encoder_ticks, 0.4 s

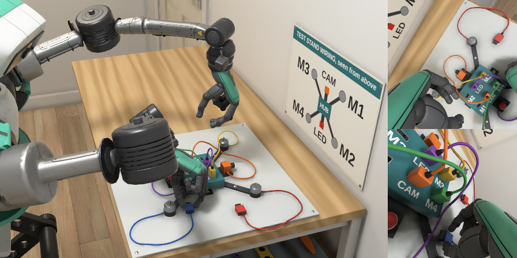R joints 118 23 -115 111 68 -96 94, 480 -104 20, -16 -40 -90, 96 -27 -5, 8, tips 14 30 123, 16 64 124, 6 44 73, -10 40 65, -22 39 59. L joints 119 12 -99 57 -75 93 -153, 574 40 158, -54 19 -82, -78 24 57, 26, tips 15 -27 125, 24 -67 126, 6 -67 125, -10 -41 65, -21 -39 59. Torso joints 178. Base. Camera 211 -981 779, 26 82 -52, 95 -31 0
3394,2309,741,3308,2820,952,3119,8,14,30,123,16,64,124,6,44,73,-10,40,65,-22,39,59,3405,2183,919,2700,1199,3107,305,26,15,-27,125,24,-67,126,6,-67,125,-10,-41,65,-21,-39,59,178,0,0,2048

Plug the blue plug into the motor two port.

3385,2307,735,3303,2810,960,3120,14,15,26,124,15,67,125,6,44,74,-10,40,66,-22,39,59,3402,2180,918,2693,1198,3106,301,26,15,-27,125,24,-67,126,7,-67,126,-10,-41,65,-21,-39,59,178,0,0,2048
